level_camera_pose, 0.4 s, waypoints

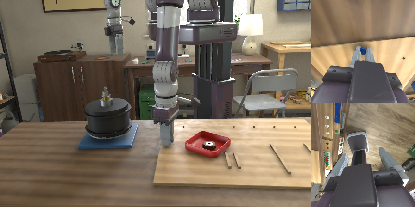R -195 165 1292, 0 100 0, -45 0 89, 94. L 21 387 767, 0 100 1, 40 -1 91, 19. Base. Camera 412, -1 32 95, 100 4 0
R451541573500600500455500589094 L505597442500600501540499591019 B500500500

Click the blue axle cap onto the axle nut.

L493567447500600501513499599000
